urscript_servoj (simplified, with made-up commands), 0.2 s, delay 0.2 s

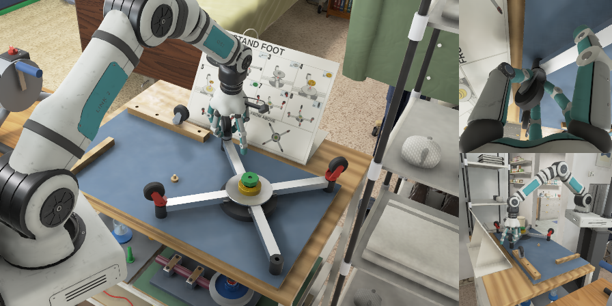R joints -21 48 81 8 47 -142, 656 257 79, 3 12 -99, -93 37 1, 24, tips 0 -20 145, 89 -29 145, 11 17 145, -11 17 145, -89 -29 145. Torso joints 696. Base. Camera -55 -645 908, 49 61 -62, 80 -60 5
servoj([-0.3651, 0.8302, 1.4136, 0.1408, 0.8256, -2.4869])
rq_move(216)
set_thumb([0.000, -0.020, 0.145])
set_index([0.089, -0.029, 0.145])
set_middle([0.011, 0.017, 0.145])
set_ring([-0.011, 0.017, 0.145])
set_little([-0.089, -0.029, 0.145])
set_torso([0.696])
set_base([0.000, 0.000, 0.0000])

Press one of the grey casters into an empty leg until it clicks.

servoj([-0.3652, 0.8518, 1.4080, 0.1414, 0.8110, -2.4890])
rq_move(240)
set_thumb([0.000, 0.013, 0.119])
set_middle([0.000, -0.012, 0.125])
set_ring([0.000, -0.013, 0.124])
set_base([0.000, 0.000, -0.0001])
